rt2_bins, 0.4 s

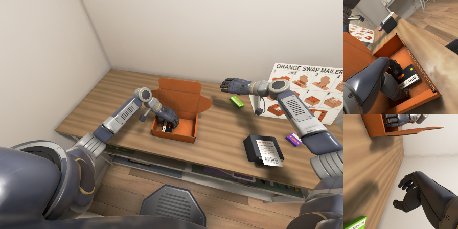R 691 -192 141, 71 14 -69, -8 99 12, 40, tips 15 19 125, 21 74 125, 4 74 125, -13 75 122, -28 77 109. L 464 109 18, 0 -3 -100, 1 100 -3, 53, tips 15 -10 124, 21 -78 125, 4 -77 126, -13 -77 122, -27 -74 109. Base. Head 12 53. Camera 106 14 615, 59 12 -80, 20 -98 0

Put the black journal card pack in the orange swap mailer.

0 128 128 128 128 128 128 149 128 128 128 128 128 128 128 128 128 128 128 128 128 128 128 126 128 145 128 128 128 105 128 146 130 128 118 129 128 122 129 128 123 128 128 125 128 128 128 128 128 128
